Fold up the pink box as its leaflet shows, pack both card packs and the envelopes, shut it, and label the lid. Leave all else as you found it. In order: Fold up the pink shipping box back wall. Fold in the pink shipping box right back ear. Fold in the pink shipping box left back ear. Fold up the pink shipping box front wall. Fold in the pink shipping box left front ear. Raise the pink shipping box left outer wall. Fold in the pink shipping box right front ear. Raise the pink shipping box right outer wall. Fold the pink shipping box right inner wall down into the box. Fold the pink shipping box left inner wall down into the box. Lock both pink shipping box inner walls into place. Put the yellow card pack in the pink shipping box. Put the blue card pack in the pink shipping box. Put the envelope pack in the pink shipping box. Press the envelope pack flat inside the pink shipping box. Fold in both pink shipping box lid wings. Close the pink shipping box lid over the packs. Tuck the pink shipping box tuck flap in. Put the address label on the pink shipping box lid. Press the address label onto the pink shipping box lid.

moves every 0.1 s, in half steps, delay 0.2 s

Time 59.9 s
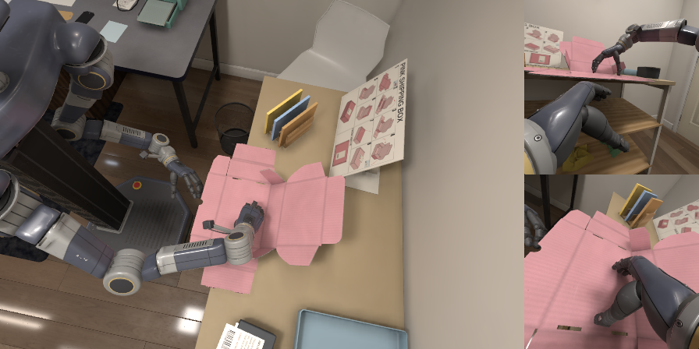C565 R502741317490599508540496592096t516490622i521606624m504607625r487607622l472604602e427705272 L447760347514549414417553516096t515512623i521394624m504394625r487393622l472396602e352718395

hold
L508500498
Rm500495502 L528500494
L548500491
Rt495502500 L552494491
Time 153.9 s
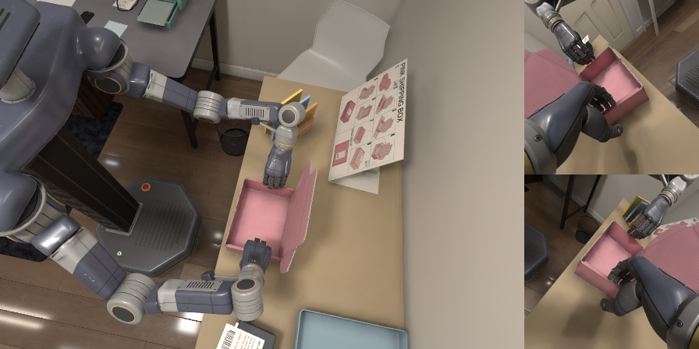C565 R507723283501600500521499598041t515518624i521575625m504573624r487575622l472578610e434699257 L525723352500600500528500596041t515482624i521425625m504425624r488425622l473422609e471700404

R498542498 L500538502i500499500m500499502
Rm500504502 L502536504
R500532496m500505503 L502526506
R500512496i500502502m500505504 L502504506m500495506
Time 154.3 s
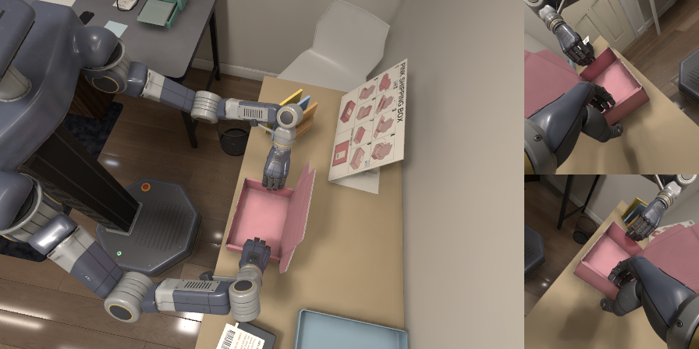C565 R507724284503600503522497598040t515519624i521574624m504573623r487575622l472578610e434700257 L524725351501600497529502596041t515482624i521424625m504428621r488425622l473422609e470700404

R498492496m500505504e504488492 L502484506
R498472498m500505504 L502468504m500495505
R498464502 L498462500
R494472502i500499499m500499499 L494472500m500501499
